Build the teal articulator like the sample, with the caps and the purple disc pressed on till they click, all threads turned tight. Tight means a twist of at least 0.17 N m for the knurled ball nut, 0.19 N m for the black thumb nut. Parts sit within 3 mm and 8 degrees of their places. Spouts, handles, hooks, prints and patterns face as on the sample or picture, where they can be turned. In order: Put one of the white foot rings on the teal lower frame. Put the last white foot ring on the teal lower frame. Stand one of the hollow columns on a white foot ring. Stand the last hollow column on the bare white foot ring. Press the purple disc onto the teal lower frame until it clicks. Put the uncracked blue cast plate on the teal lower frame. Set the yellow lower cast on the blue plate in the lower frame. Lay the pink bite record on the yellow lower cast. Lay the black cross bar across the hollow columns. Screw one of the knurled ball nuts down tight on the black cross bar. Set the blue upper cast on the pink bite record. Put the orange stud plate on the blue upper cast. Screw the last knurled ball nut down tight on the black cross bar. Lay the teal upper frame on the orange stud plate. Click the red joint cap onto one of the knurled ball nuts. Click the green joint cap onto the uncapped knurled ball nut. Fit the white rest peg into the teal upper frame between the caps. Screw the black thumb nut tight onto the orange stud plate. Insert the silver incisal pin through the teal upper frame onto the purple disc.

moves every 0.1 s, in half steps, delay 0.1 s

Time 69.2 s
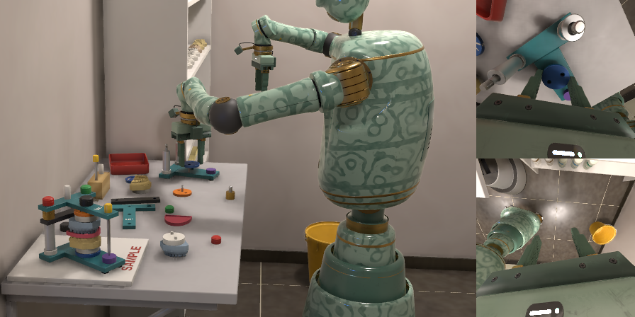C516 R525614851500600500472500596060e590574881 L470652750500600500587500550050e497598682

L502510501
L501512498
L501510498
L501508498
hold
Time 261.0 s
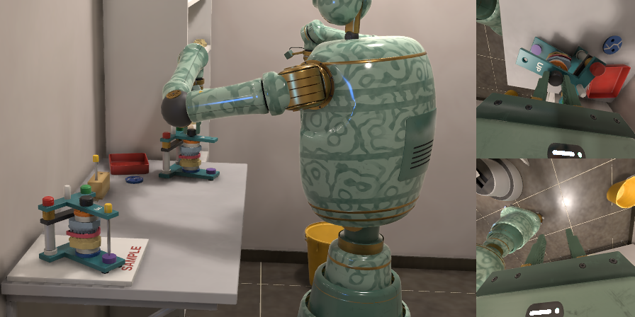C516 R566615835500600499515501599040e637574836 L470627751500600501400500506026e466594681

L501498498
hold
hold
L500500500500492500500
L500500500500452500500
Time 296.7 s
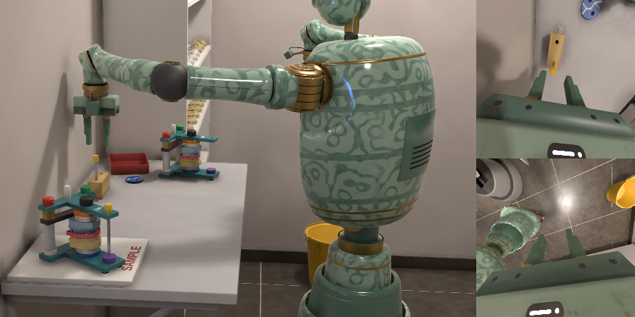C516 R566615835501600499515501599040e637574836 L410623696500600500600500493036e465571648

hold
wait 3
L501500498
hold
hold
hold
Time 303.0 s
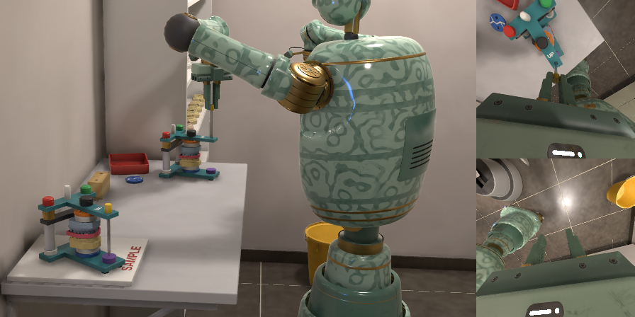C516 R566615835501600499515501599040e637574836 L485607746500600500589500547013e469545676

L500500500
hold
hold
L501520498
L503540497
L503556497
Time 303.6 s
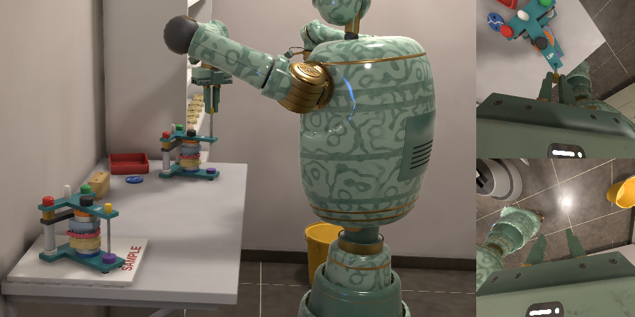C516 R566615835501600499515501599040e637574836 L485611746500600500588500547013e469547676

L503562497
L504560495
L504552495
L503534497
L501518498
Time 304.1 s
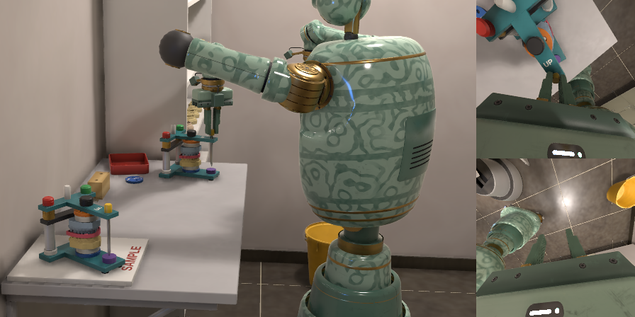C516 R566615835501600499515501599040e637574836 L485626746500600500588500547013e466556677

L500508500
hold
hold
L500500500
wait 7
L500500500500500500514
hold
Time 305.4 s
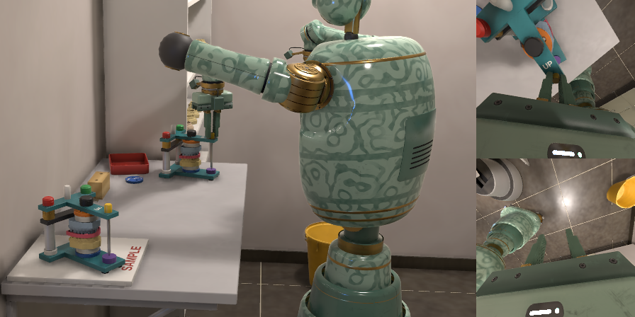C516 R566615835501600499515501599040e637574836 L485628746500600500588500547013e466557678

hold
hold
hold
hold
hold
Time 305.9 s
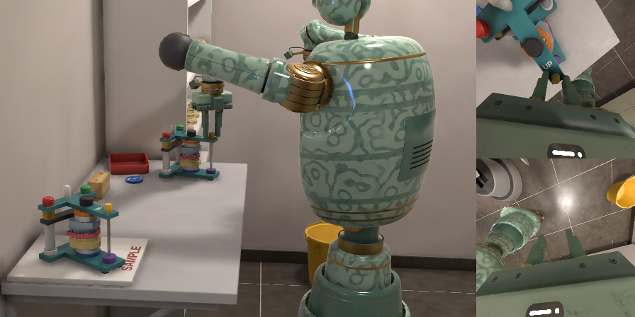C516 R566615835501600499515501599040e637574836 L485628746500600500588500547027e466557678

L501480498
L499458498500500500533
L485434493
L469420486
L461420484
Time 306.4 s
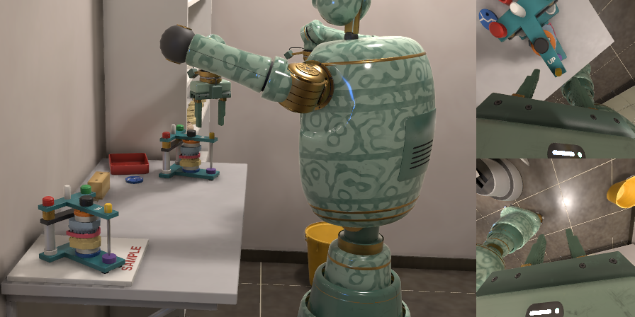C516 R566615835501600499515501599040e637574836 L483617745500600500588500547060e466553676

L461430484
L470450489
L481468492
L490486497
hold
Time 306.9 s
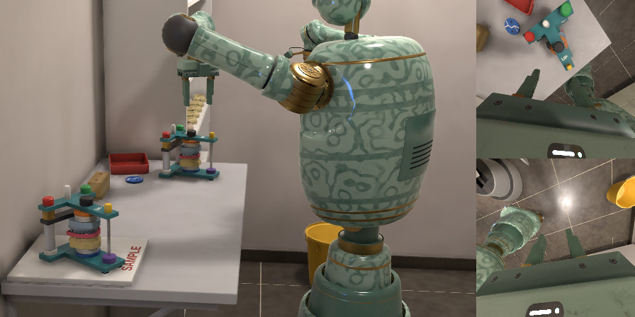C516 R566615835501600499515501599040e637574836 L475603742500600500588500547060e468546670

hold
hold
hold
hold
hold
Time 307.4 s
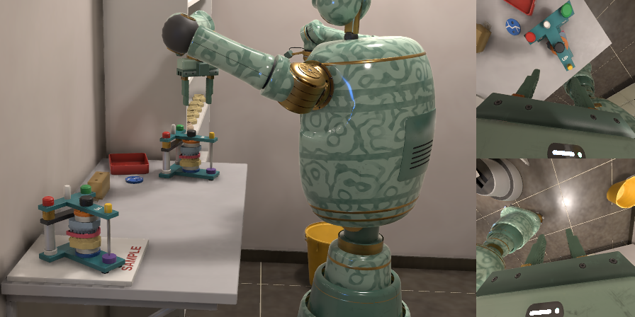C516 R566615835501600499515501599040e637574836 L475603742500600500588500547060e468546670

hold
hold
L501498498
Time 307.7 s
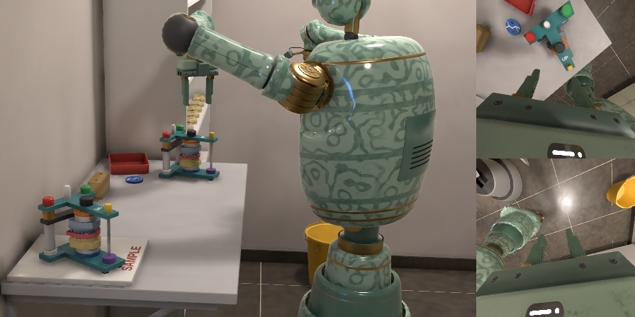C516 R566615835501600499515501599040e637574836 L475603742500600500588500547060e468546670

done
